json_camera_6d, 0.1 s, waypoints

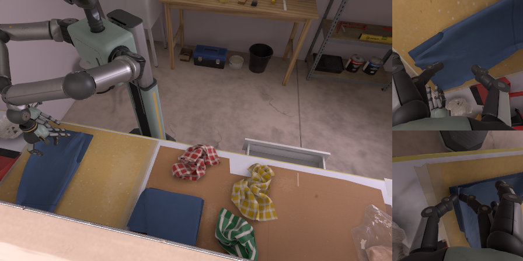R -856 -21 1395, 32 63 71, 93 -4 -38, 0, tips 0 -8 146, 23 77 145, 0 9 148, -23 78 145. L -683 80 1126, 0 61 79, -63 62 -48, 54, tips 0 37 145, 23 -103 129, 0 -35 146, -23 -103 129. Base. Camera 1979, 1 -61 -79
{"right": {"position": [-0.856, -0.021, 1.395], "rotation": [0.208, -0.777, 0.594, 0.926, -0.040, -0.376], "gripper": 0.000, "thumb": [0.000, -0.008, 0.146], "index": [0.023, 0.077, 0.145], "middle": [0.000, 0.009, 0.148], "ring": [-0.023, 0.078, 0.145]}, "left": {"position": [-0.683, 0.080, 1.126], "rotation": [0.778, 0.500, -0.381, -0.629, 0.615, -0.476], "gripper": 0.054, "thumb": [0.000, 0.037, 0.145], "index": [0.023, -0.103, 0.129], "middle": [0.000, -0.035, 0.146], "ring": [-0.023, -0.103, 0.129]}, "base": [0.000, 0.000, 0.000]}

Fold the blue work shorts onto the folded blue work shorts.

{"right": {"position": [-0.857, -0.022, 1.395], "rotation": [0.212, -0.777, 0.593, 0.922, -0.042, -0.385], "gripper": 0.000, "thumb": [0.000, 0.017, 0.130], "index": [0.023, 0.078, 0.145], "middle": [0.000, -0.031, 0.121], "ring": [-0.023, 0.078, 0.145]}, "left": {"position": [-0.683, 0.080, 1.126], "rotation": [0.776, 0.499, -0.386, -0.631, 0.613, -0.477], "gripper": 0.055, "thumb": [0.000, 0.037, 0.145], "index": [0.023, -0.103, 0.129], "middle": [0.000, -0.036, 0.147], "ring": [-0.023, -0.103, 0.129]}, "base": [0.000, 0.000, 0.000]}
